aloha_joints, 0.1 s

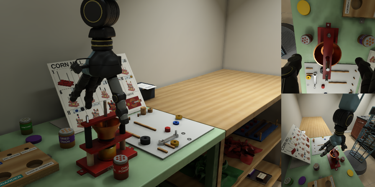R joints 10 52 5 105 -11 22 24, 696 -79 174, 1 -1 -100, 93 -37 2, 145, tips 0 -84 179, 30 124 157, 0 85 180, -30 125 157. Torso joints 811. Camera 320 546 431, 37 -89 -28, -92 -38 -1
[0.183, 0.916, 0.079, 1.839, -0.184, 0.379, 0.414, 0.95, 0.000, -0.084, 0.179, 0.030, 0.124, 0.157, 0.000, 0.085, 0.180, -0.030, 0.125, 0.157, 0.811]

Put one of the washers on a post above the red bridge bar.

[0.183, 0.916, 0.079, 1.839, -0.184, 0.379, 0.414, 1.00, 0.000, -0.092, 0.177, 0.030, 0.124, 0.157, 0.000, 0.089, 0.179, -0.030, 0.125, 0.157, 0.811]
